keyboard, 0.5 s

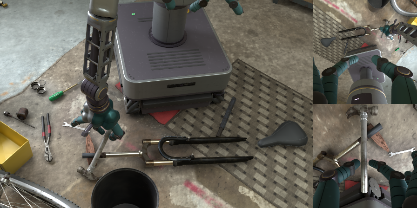R -136 1253 877, 7 99 13, -87 -1 49, 27, tips 0 -30 231, 37 151 216, 0 25 234, -37 151 217. L 123 589 909, 0 100 0, -100 0 6, 44, tips 0 38 232, 37 -164 207, 0 -34 234, -37 -164 206. Camera 1402, 5 76 65, 100 -7 0

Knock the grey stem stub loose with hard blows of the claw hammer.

R> f1 w1 x9 thumb 0 5 0 index 0 6 -5 middle 0 -6 0 ring 0 9 -7
